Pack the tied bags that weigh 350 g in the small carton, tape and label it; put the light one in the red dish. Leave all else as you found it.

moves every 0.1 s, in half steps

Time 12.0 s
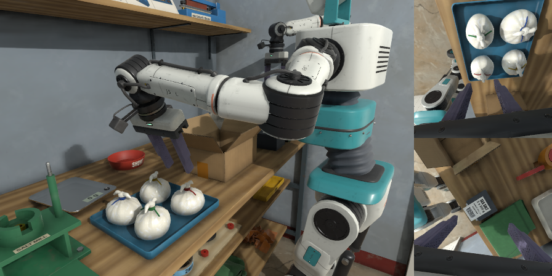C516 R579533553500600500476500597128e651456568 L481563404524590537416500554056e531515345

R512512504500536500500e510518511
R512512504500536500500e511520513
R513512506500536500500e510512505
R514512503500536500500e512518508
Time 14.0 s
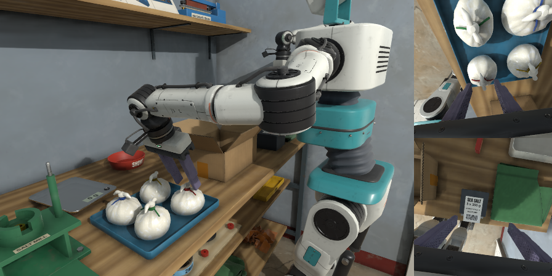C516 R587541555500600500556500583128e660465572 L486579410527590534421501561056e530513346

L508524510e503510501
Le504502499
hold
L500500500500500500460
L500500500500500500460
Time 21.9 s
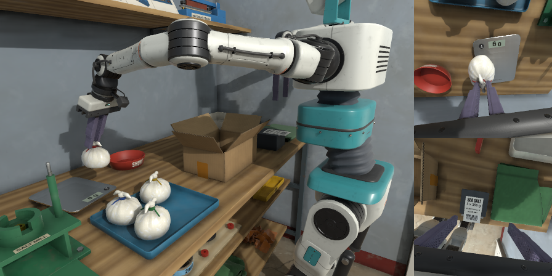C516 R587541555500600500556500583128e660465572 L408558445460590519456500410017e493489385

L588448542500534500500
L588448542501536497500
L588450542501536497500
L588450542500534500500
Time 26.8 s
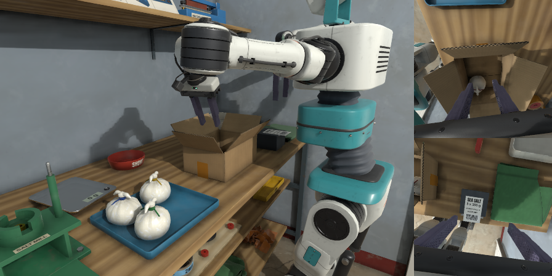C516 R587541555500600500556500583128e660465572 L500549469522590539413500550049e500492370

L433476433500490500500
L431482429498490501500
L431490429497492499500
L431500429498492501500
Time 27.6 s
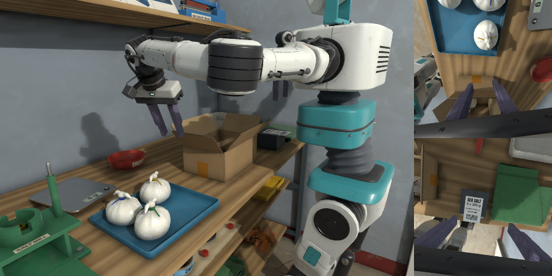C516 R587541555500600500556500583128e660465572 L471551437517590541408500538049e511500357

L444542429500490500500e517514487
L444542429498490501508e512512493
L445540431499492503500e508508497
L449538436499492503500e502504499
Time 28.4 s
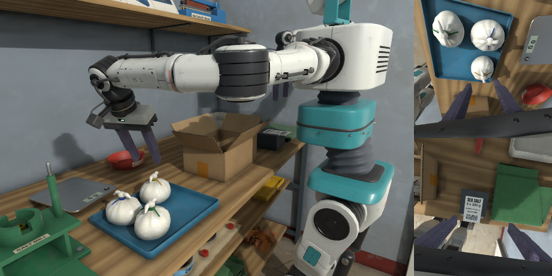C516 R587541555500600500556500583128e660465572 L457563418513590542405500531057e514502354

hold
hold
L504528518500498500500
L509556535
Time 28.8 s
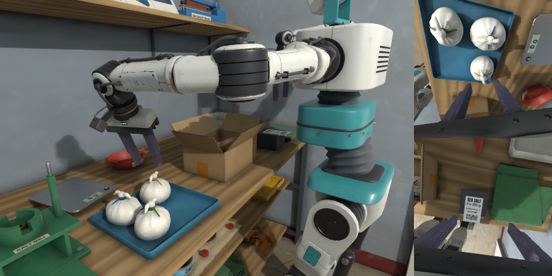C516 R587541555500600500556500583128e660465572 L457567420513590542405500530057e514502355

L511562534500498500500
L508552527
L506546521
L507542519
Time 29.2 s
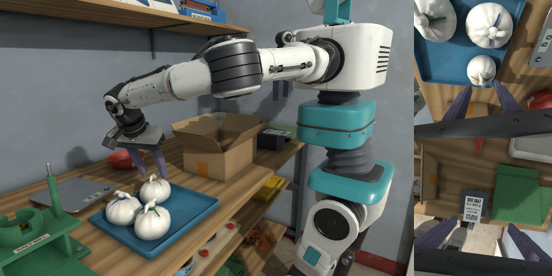C516 R587541555500600500556500583128e660465572 L459578426513590542404500529057e511501357

L504524511
L501506504
hold
L500500500500500500460
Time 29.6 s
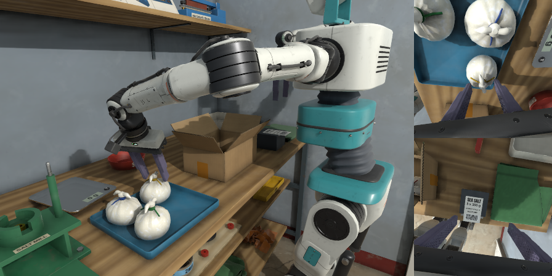C516 R587541555500600500556500583128e660465572 L459581427513590542404500529057e510501358

L498500501500500500460
L500500500500500500460
hold
L500500500500500500460
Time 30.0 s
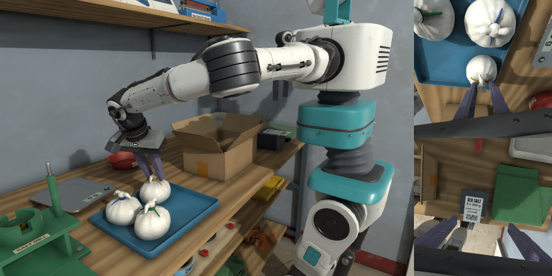C516 R587541555500600500556500583128e660465572 L459581427513590542404500529020e510501358

L500500500500500500470
hold
L500500500
hold
hold
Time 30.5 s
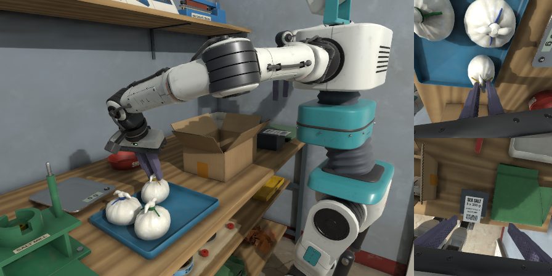C516 R587541555500600500556500583128e660465572 L459581427513590542404500529017e510501358

L500488500
L500474500500498500500
L498450501500484500500
L494432502500470500500
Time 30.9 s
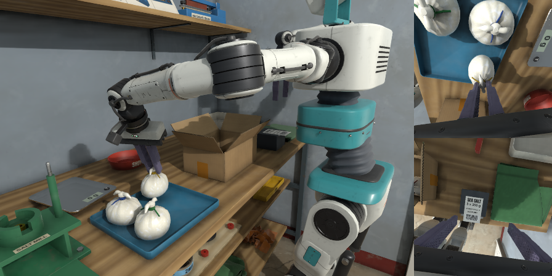C516 R587541555500600500556500583128e660465572 L459575427511590542403500524017e512501356

L484436504502466499500
L470452505502466499500
L453472506500466500500
L440486509500466500500
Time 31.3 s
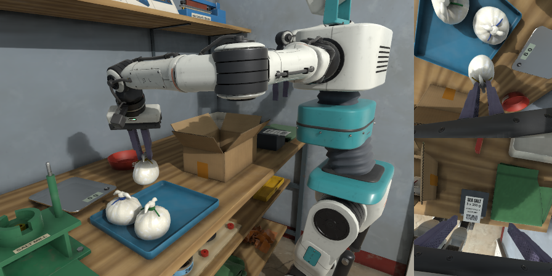C516 R587541555500600500556500583128e660465572 L451565428498590543400500494017e514502354

L429494511500466500500
L425498511501464502500
L427500510501464502500
L431502508500466500500
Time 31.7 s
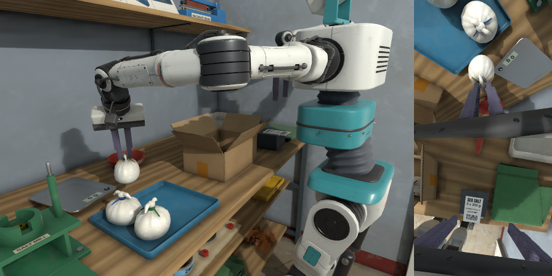C516 R587541555500600500556500583128e660465572 L434565431486590542405501467017e507499361

L431500508498466501500
L429502509499464503500e472484540
L429500509501464502500e470482541
L429498509501466502500e467482548
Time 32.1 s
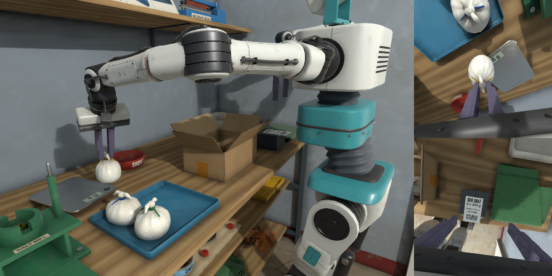C516 R587541555500600500556500583128e660465572 L419565433476590536418501443017e500495369

L428502507498466501500
L426502508501464502500
L429502509501464502500
L431500508498466501500
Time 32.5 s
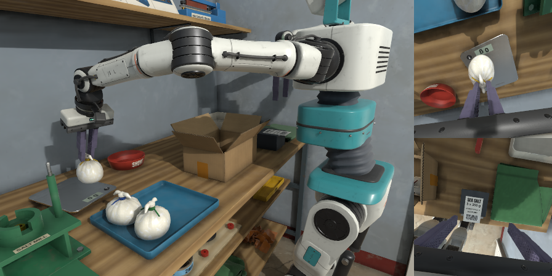C516 R587541555500600501556500583128e660465572 L402566435467590528436500423017e493493382

L434502507498466501500
L442506504501466502500
L448518504501472502500
L457532505500480500500
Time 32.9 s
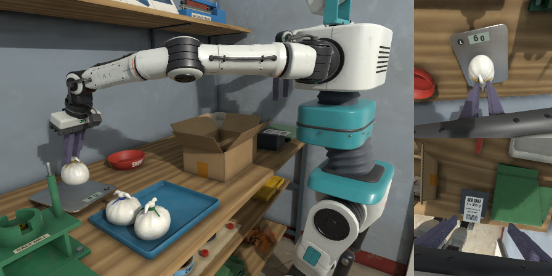C516 R587541555500600501556500583128e660465572 L390570436461590520455501411017e488496399

L475542503498490501500
L492544501499498503540
L499526496
L502506499500500500500
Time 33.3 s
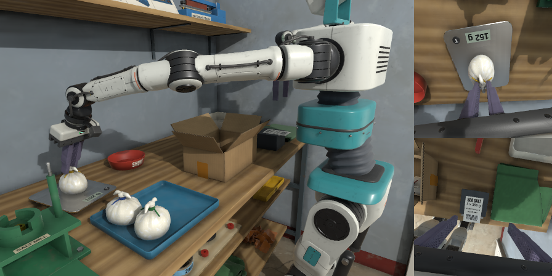C516 R587541555500600501556500583128e660465572 L388577436460590519457500410017e487503407

hold
hold
hold
R500500500
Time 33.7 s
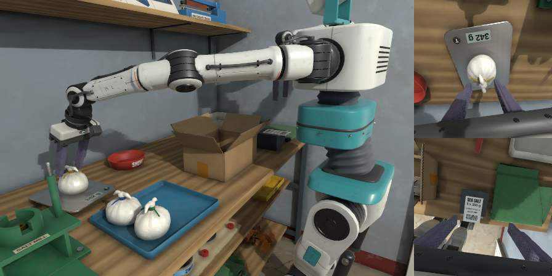C516 R587541555500600500556500583128e660465572 L388577436460590519457500409057e487502407

hold
hold
L499500498500500500460
L499500498500500500460
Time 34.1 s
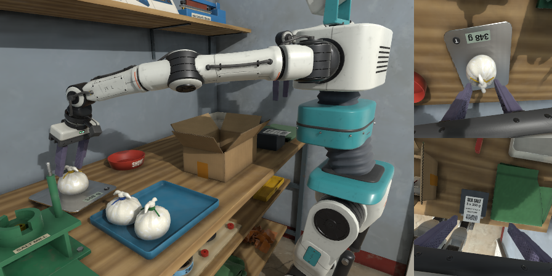C516 R587541555500600500556500583128e660465572 L388577436460590519457500410057e487503407

L500500500500500500460
L501500502500500500460
L500500500500500500473
hold
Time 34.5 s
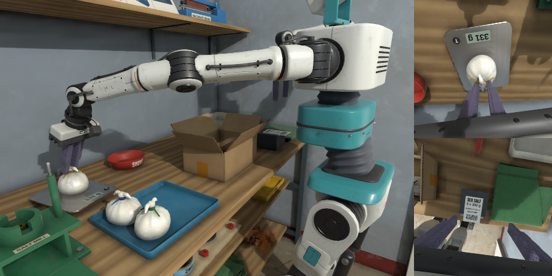C516 R587541555500600500556500583128e660465572 L388577436460590519457500410019e487503407

hold
hold
hold
hold
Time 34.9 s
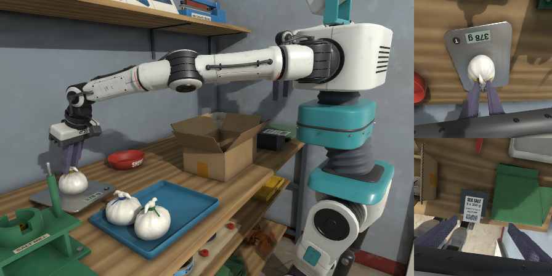C516 R587541555500600500556500583128e660465572 L388577436460590519457500410017e487503407

hold
hold
L500492500
L500476500500502500500
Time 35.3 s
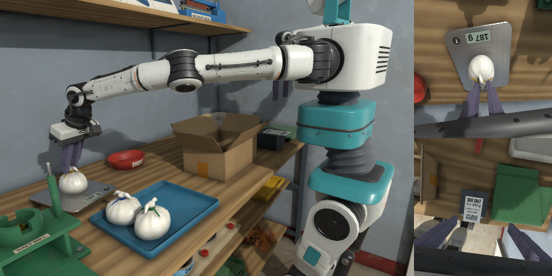C516 R587541555500600500556500583128e660465572 L388576436461590519457500410017e487502407

L513454506500510500500
L536438512500520500500e511448436
L559432517500526500500e520442416
L581440523502530499500e526456409
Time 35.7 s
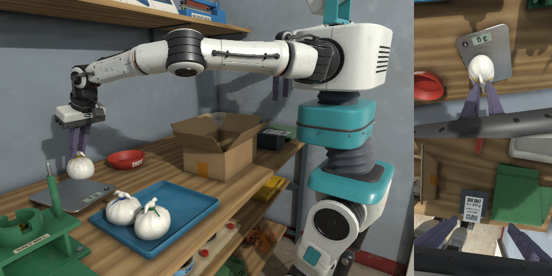C516 R587541555500600500556500583128e660465572 L397564439464590524444499417017e489493395

L593448528502532499500e531476412
L598448528502534499500e532484424
L598448528501534497500
L598448528499532498500
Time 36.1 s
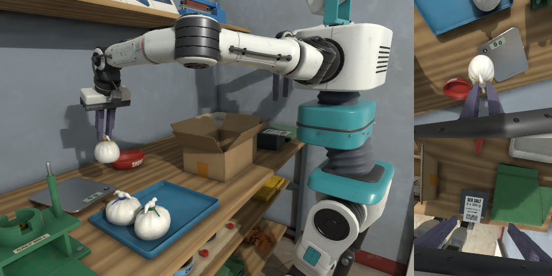C516 R587541555500600500556500583128e660465572 L419553445471590533425500434017e496489377

L596450529500532500500
L596448529502532499500
L598448528501532497500
L598448528501532497500
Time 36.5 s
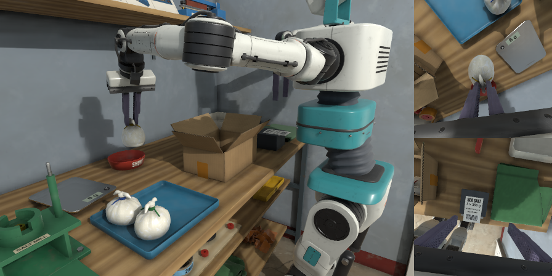C516 R587541555500600500556500583128e660465572 L440542451479590539411500454017e501491369

L598452528500532500500
L600456529500532500500
L603464530501534497500
L605478530501534497500
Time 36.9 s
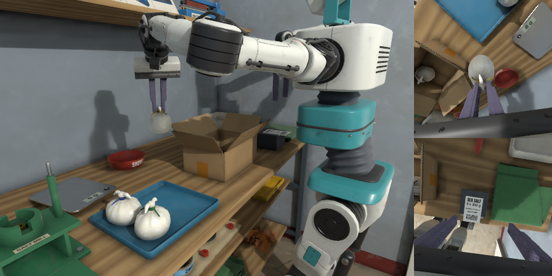C516 R587541555500600500556500583128e660465572 L462534458490590543403500477017e504492365

L607488531500532500500
L609494530500532500500
L607502529499534498500
L605514530501534497500e500490504
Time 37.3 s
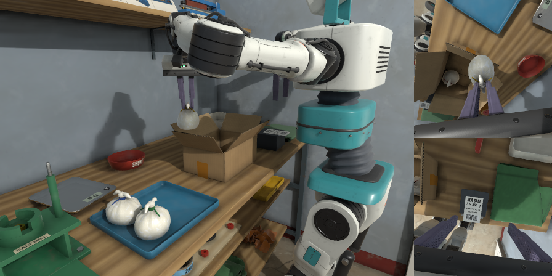C516 R587541555500600500556500583128e660465572 L483534464498590543400499498017e504492365

L602530528501534497500
L594546525500532500500
L583566523499532498500
L566580518499532498500
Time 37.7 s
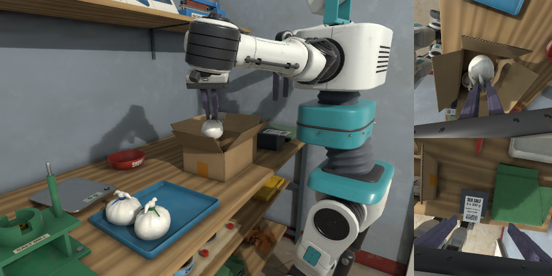C516 R587541555500600500556500583128e660465572 L504544470510590542403500523017e503491366

L547590512499532498500
L528598507500530500500
L511598502500526500500e485506518
L504590499500522500500e485508523
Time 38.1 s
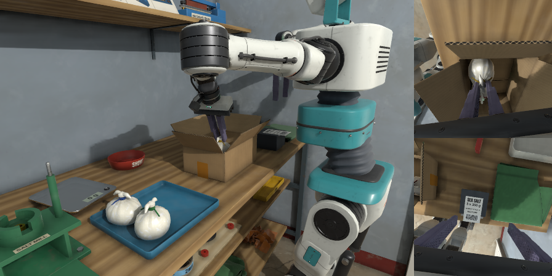C516 R587541555500600500556500583128e660465572 L511568471520590539411500546017e500493371

L499576498500516500500e486514520
L497560499
L497542499500502500532
L499520498
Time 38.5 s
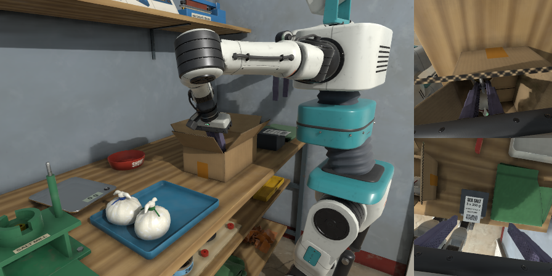C516 R587541555500600500556500583128e660465572 L511580471523590538414500551017e497495374

L500502500
hold
hold
hold
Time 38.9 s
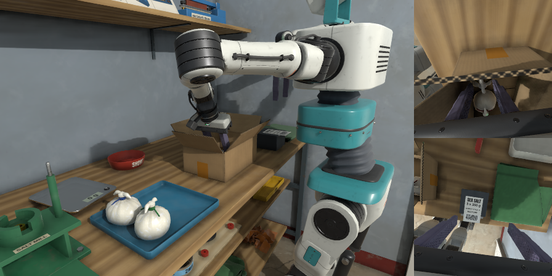C516 R587541555500600500556500583128e660465572 L511580471523590538414500551049e497495375

hold
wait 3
L500458500500494500500
L497418499500486500500
L489416487500478500500
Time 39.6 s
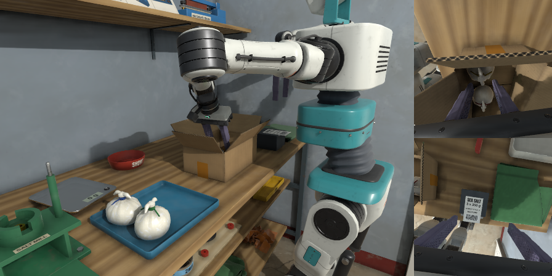C516 R587541555500600500556500583128e660465572 L511571471520590539412500547049e499495371

L477430477500470500500
L470440471499466498500
L466446466499464498500
L461448463500462500500
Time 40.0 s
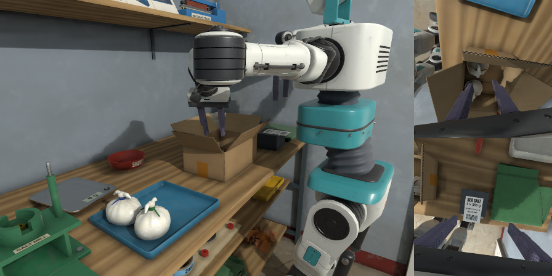C516 R587541555500600500556500583128e660465572 L505556465510590543403500523049e507497361

L458450460498462501500
L456460456497464499500
L451468454500464500500
L447480449500464500500e533530475
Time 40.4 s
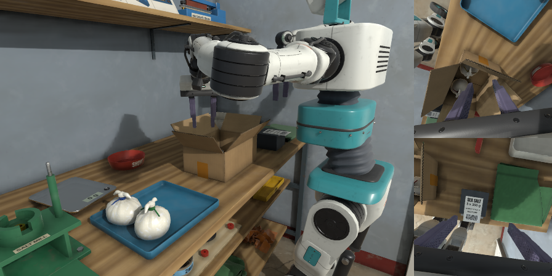C516 R587541555500600500556500583128e660465572 L496548457499590544400500498049e514502354

L445492443500464500500e534532477
L442502440498464501500e534530477
L443510438497462499500e533526479
L446516441500462500500e535522481
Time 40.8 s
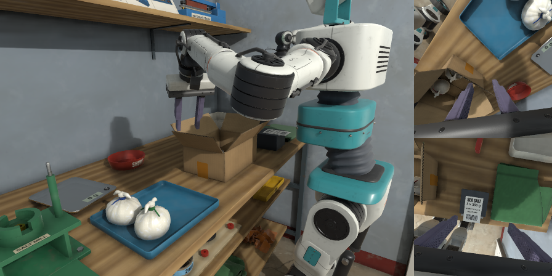C516 R587541555500600500556500583128e660465572 L484546444487590542405500470049e522509349

L451520441498464501503e534518481
L454522440498464501500e531520486
L454524438498464501500
L451526437498462501500
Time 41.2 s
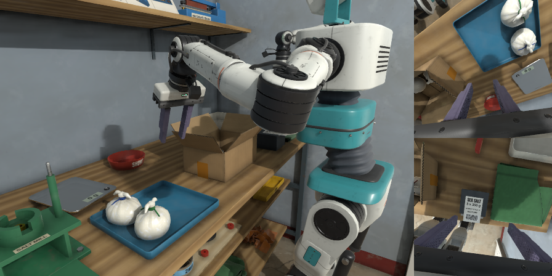C516 R587541555500600500556500583128e660465572 L471552428475590536419500441052e530513345

L453526436500462500500
L454526438501464502500e526512490
L454526438499464503503e518514496
L454526438498462501500e513508495
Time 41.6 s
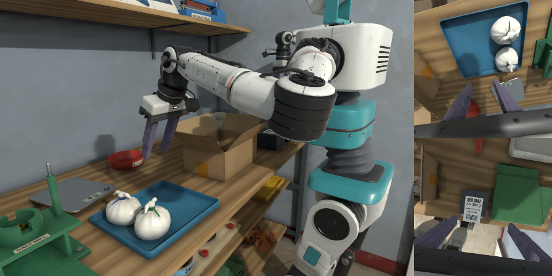C516 R587541555500600500556500583128e660465572 L462557416466590528436500423055e535515344

L455526436500462500500e511502496
L455526436500464500500e508502497
L459524441498466501500e502502499
L476514464498478501500
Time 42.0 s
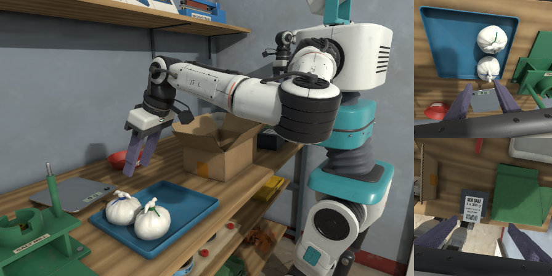C516 R587541555500600500556500583128e660465572 L451563400459590516463500407055e536516343

L491504488
hold
hold
L480526499500514500500
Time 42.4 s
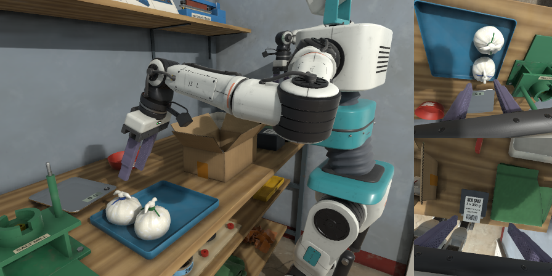C516 R587541555500600500556500583128e660465572 L450564399459590514467500406055e536516343

L463552497500526500500
L461560499500524500500
L467554504501516502500e478498510
L475548507e478498510
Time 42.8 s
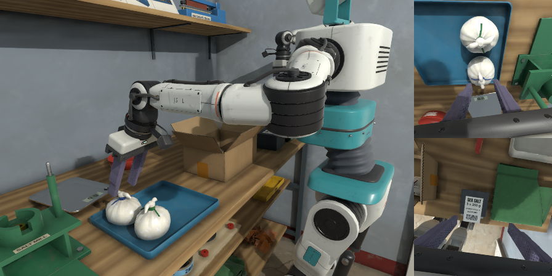C516 R587541555500600500556500583128e660465572 L442576399462590521452500412055e532514345

L480542509e478496510
L489528506500500500500
hold
hold
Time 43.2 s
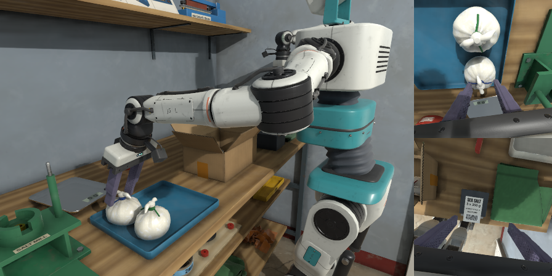C516 R587541555500600500556500583128e660465572 L440582400462590521451500413055e529513346

L500498500500500500460
L500500500500500500460
L500500500500500500460
L500500500500500500460
